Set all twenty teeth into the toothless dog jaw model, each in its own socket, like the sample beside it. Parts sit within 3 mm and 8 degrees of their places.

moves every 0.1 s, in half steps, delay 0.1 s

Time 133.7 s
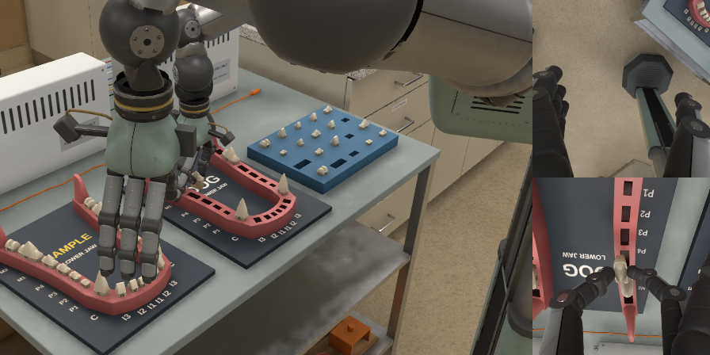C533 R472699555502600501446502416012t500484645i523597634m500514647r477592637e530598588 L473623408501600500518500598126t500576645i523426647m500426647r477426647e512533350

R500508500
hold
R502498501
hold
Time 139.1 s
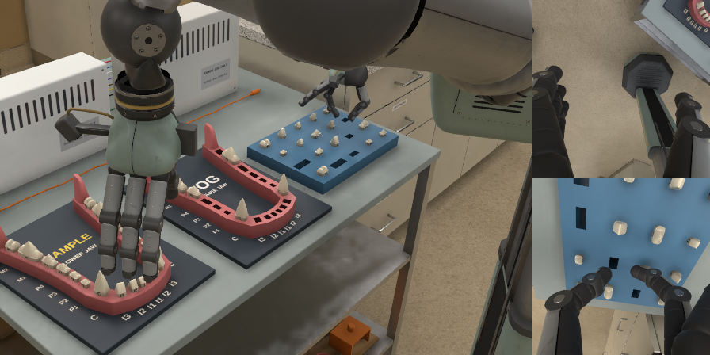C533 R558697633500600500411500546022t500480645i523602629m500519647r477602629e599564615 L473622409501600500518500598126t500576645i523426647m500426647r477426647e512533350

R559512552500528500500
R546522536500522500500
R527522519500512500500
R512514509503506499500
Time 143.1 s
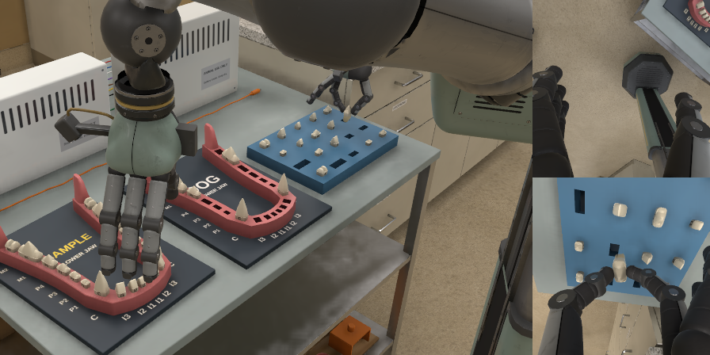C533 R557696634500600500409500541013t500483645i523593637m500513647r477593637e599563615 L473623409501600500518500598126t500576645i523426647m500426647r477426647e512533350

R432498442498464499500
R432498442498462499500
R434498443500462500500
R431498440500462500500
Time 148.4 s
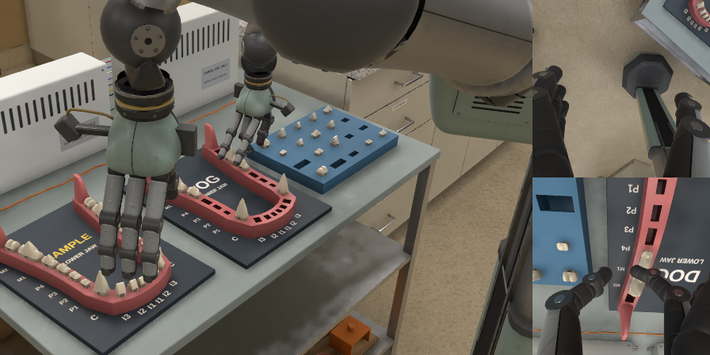C533 R503698592500600502447502415021t500480645i523602630m500519647r477597634e565589610 L473623409501600500518500598126t500576645i523426647m500426647r477426647e512533350

R536498535500462500500
R536500535500462500500r500506495
R536500535500462500500i500500499r500502498
R536498535500462500500
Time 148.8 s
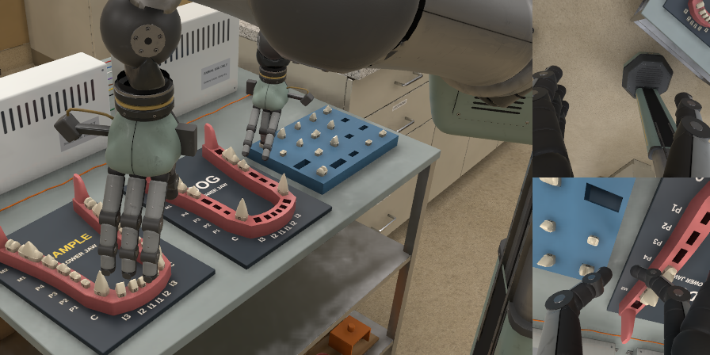C533 R511698600499600501474501403021t500480645i523602630m500519647r477602630e572584613 L473623409501600500518500598126t500576645i523426647m500426647r477426647e512533350

R536498535500462500500i500501499r500501499
R536498535498464499500
R536498535498464499500r500503497
R536498535500462500500
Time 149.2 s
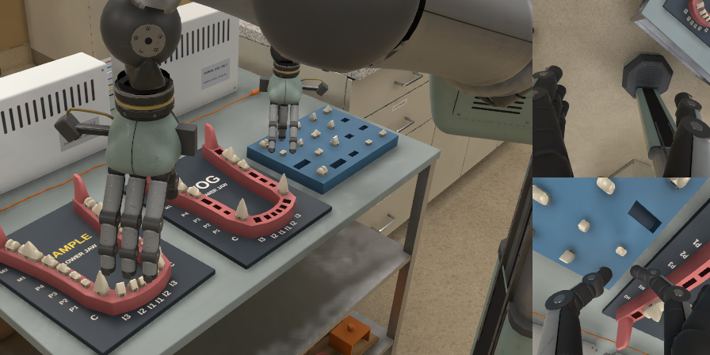C533 R518698608499600501502501400021t500480645i523603629m500519647r477601631e578581614 L473623409501600500518500598126t500576645i523426647m500426647r477426647e512533350

R538498536500462500500
R538498536500462500500
R536498535500462500500
R535498537500462500500
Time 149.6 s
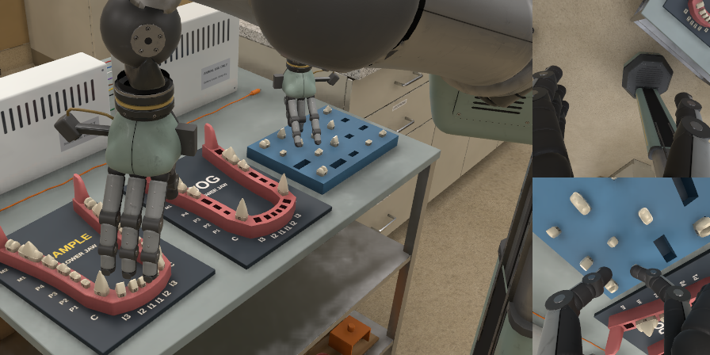C533 R526698616499600500530500405021t500480645i523603629m500519647r477601631e583577615 L473623409501600500518500598126t500576645i523426647m500426647r477426647e512533350

R536498535500462500500
R536498535500462500500
R536500535500462500500
R535502532500464500500
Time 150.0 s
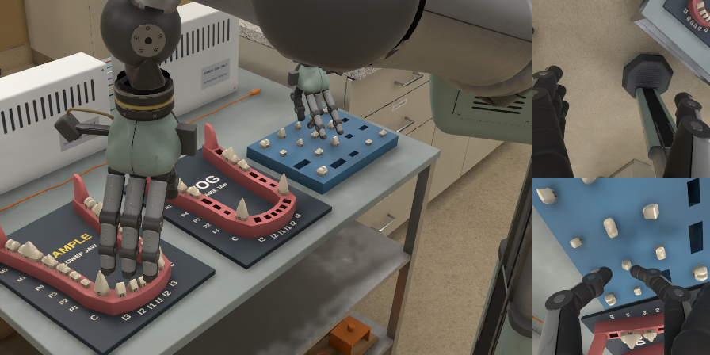C533 R533698624499600500557500418021t500480645i523603629m500519647r477600631e588574616 L473623409501600500518500598126t500576645i523426647m500426647r477426647e512533350

R531510526500470500500
R522516521500476500500
R515518512500486500500
R507514503500494500500
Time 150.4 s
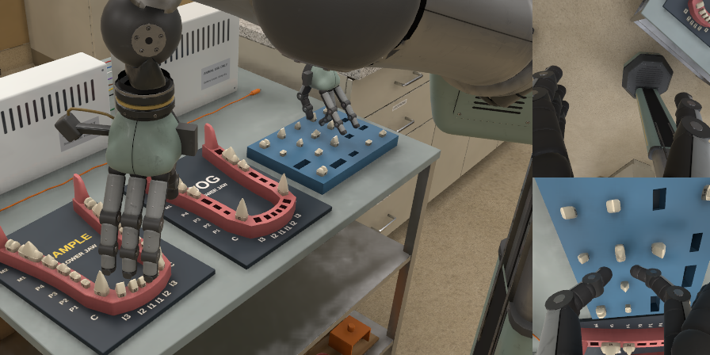C533 R540701631500600500574500433021t500480645i523603629m500519647r477600631e589574616 L473622409501600500518500598126t500576645i523426647m500426647r477426647e512533350

R503506499
hold
hold
R501510498
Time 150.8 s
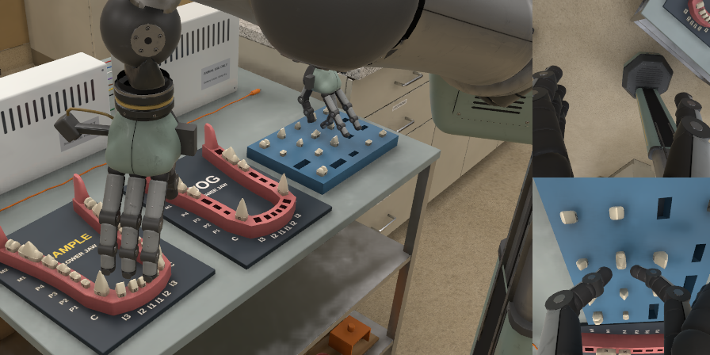C533 R540703632500600499576500435021t500480645i523603629m500519647r477600631e589575616 L473623409501600500518500598126t500576645i523426647m500426647r477426647e512533350

R501522498
R501530498
R503528499503500499500t500501500m500497499r500502498
R503520499t500504500m500494499
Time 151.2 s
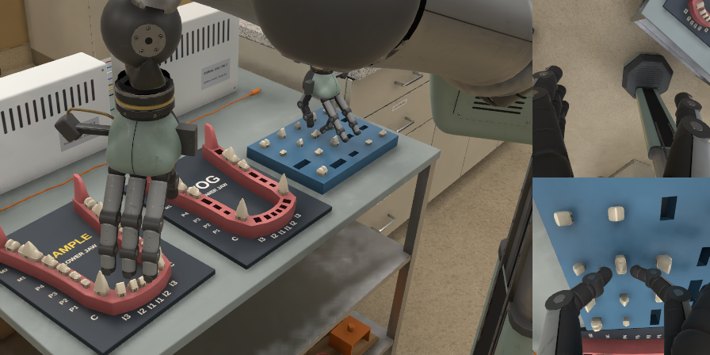C533 R540707632500600499576500435021t500480645i523603629m500519647r477600631e587578615 L473622409501600500518500598126t500576645i523426647m500426647r477426647e512533350

R503512499m500495500
Rt500504500m500496500
R501500498t500504500m500501500
Rt500504500
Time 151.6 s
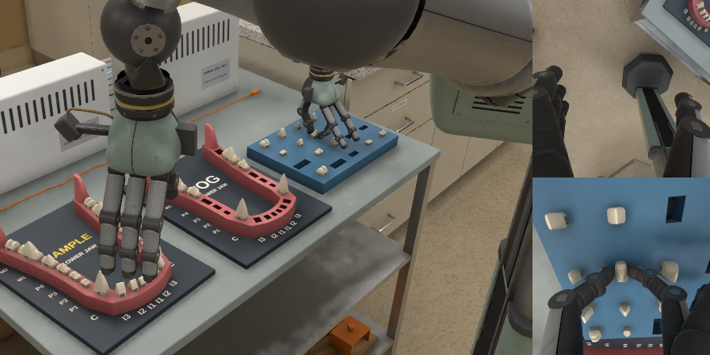C533 R540710632500600500576500435013t500483645i523603629m500514647r477600632e585580615 L473622409501600500518500598126t500576645i523426647m500426647r477426647e512533350

Rt500501500i500499501m500496499
Ri500496504m500494498r500501499
R503500497i500494505m500493498r500499501
Rm500495499r500499501
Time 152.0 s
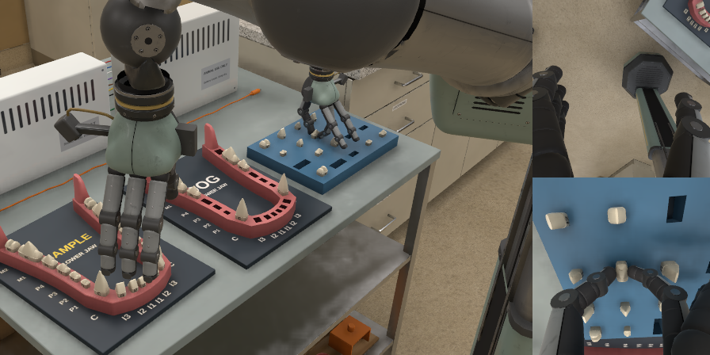C533 R540710632500600501576500435012t500485645i523602630m500514646r477599632e585580615 L473623409501600500518500598126t500576645i523426647m500426647r477426647e512533350

Rt500501499
Rt500502499i500496503r500499500
hold
hold
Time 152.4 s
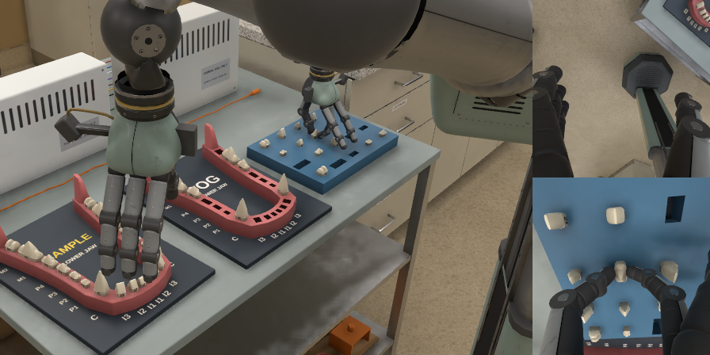C533 R540711631500600501576500435011t500484645i523596634m500513646r477598634e585580615 L473623409501600500518500598126t500576645i523426647m500426647r477426647e512533350

Rr500496503
hold
hold
hold
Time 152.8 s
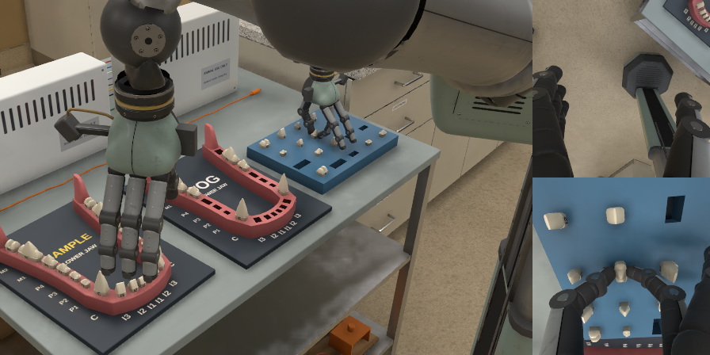C533 R540711631500600500576500435011t500484644i523594636m500513646r477594636e585580615 L473623409501600500518500598126t500576645i523426647m500426647r477426647e512533350

R503496499
R503494499
R503486499
R501480498
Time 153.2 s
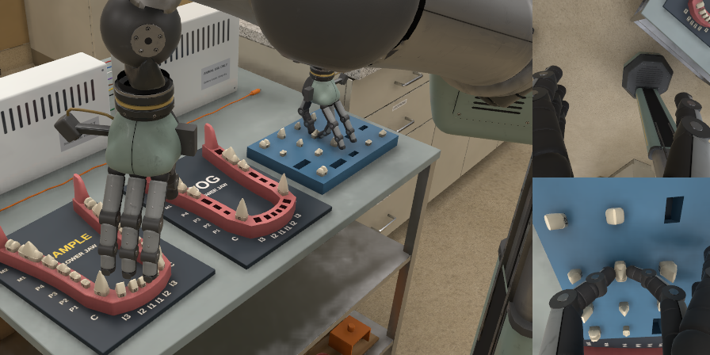C533 R540710632500600500576500435011t500484644i523594636m500513647r477593637e585580615 L473623409501600500518500598126t500576645i523426647m500426647r477426647e512533350

R501476496
R500472496500502500500
R492458486500506500500
R480448473499512502500
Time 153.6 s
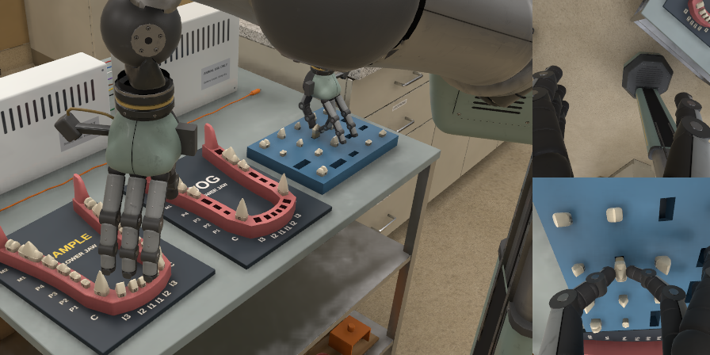C533 R540706631500600500575500434011t500484644i523594636m500513647r477593637e588577615 L473622409501600500518500598126t500576645i523426647m500426647r477426647e512533350

R469454456499522502500
R458466442500530500500
R452482435502534501500
R449494432502536501500
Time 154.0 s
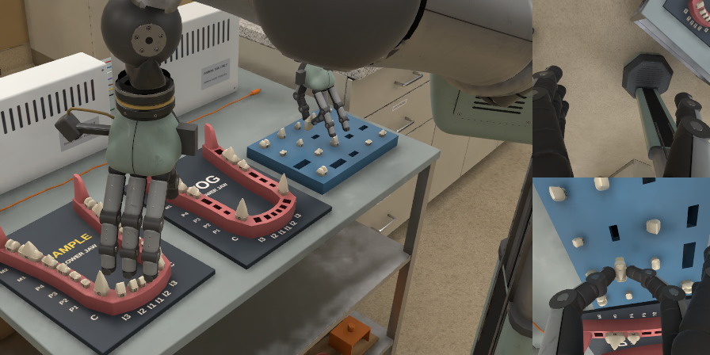C533 R534696623499600500565501424011t500484644i523594636m500513647r477593637e589573616 L473622409501600500518500598126t500576645i523426647m500426647r477426647e512533350

R449498432500536500500e458522497
R447498431502536501500e455522496
R448498429502536501500e447526493
R449498430502536501500
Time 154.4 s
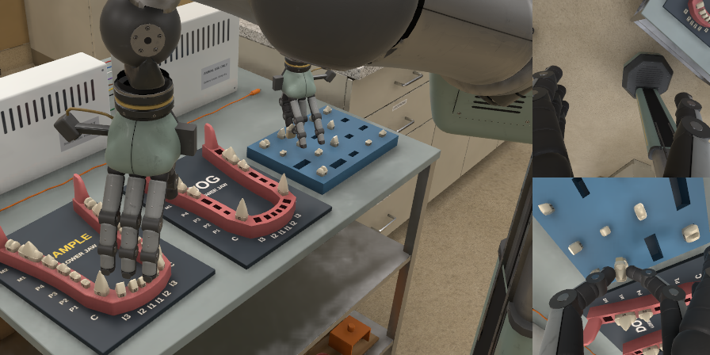C533 R522696608499600502541502409011t500484644i523594636m500513647r477593637e581578615 L473622409501600500518500598126t500576645i523426647m500426647r477426647e512533350

R449498432502536501500
R449500430500536500500
R448498429500536500500
R449498432502536501500
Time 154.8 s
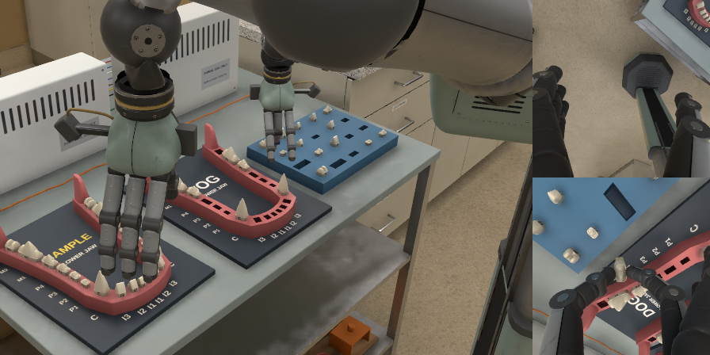C533 R511696593500600502515502401011t500484644i523594636m500513647r477593637e570584613 L473623409501600500518500598126t500576645i523426647m500426647r477426647e512533350

R447498431502536501500
R449500430502538501500
R449498432502538501500
R449498432503536499500
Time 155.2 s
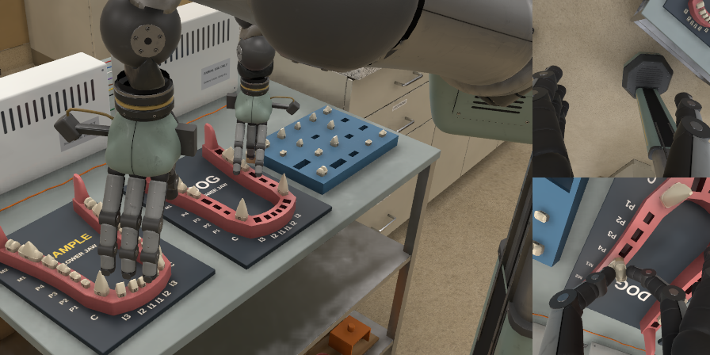C533 R501696580500600503492503400011t500484644i523594636m500513647r477593637e557591607 L473623409501600500518500598126t500576645i523426647m500426647r477426647e512533350

R449498432503536499500
R449498432502536501500e427510456
R449500430500536500500e422498452
R450502434502534501500e423496448
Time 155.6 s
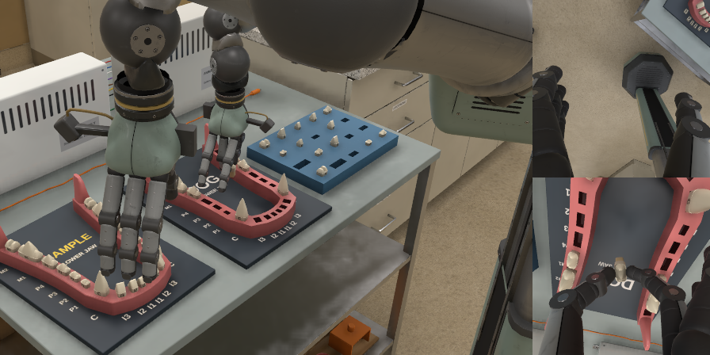C533 R488696563502600504461505408011t500484644i523594636m500513647r477593637e542596598 L473623409501600500518500598126t500576645i523426647m500426647r477426647e512533350

R460512447502528501500e441504452
R470518461500522500500
R485518477500514500500
R495514490
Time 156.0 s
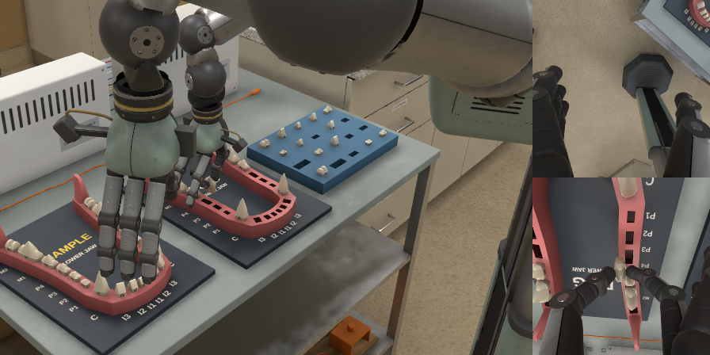C533 R479698551503600505442506418011t500484644i523594636m500513647r477593637e530597588 L473623408501600500518500598126t500576645i523426647m500426647r477426647e512533350

hold
R502500501499500502500
hold
hold
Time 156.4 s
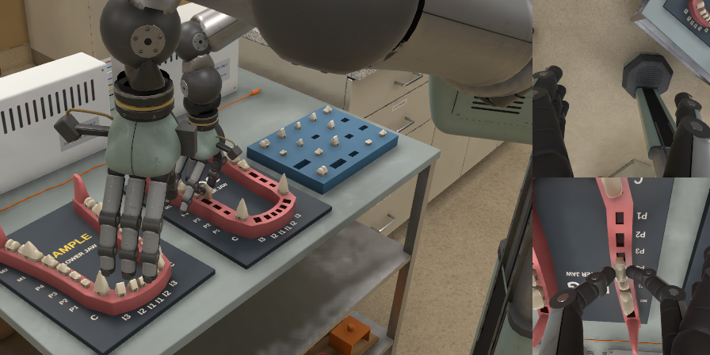C533 R478700549503600504440505420011t500484644i523594636m500513647r477593637e529598586 L473623409501600500518500598126t500576645i523426647m500426647r477426647e512533350

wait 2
R503500503
hold
R504498501
hold
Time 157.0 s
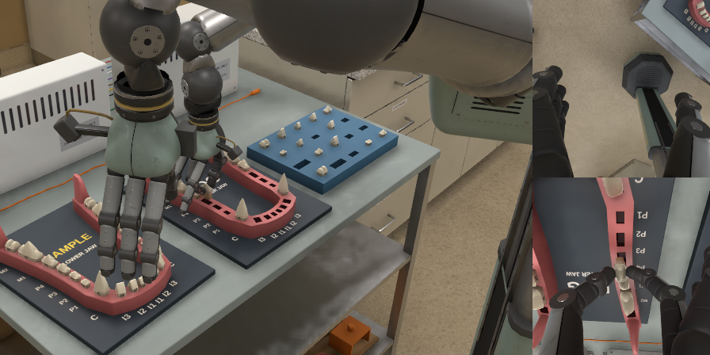C533 R478700550503600504440505420011t500484644i523594636m500513647r477593637e529598587 L473623409501600500518500598126t500576645i523426647m500426647r477426647e512533350

hold
R502500501
R504504501492500504500
R506506502484500509500
R507506503
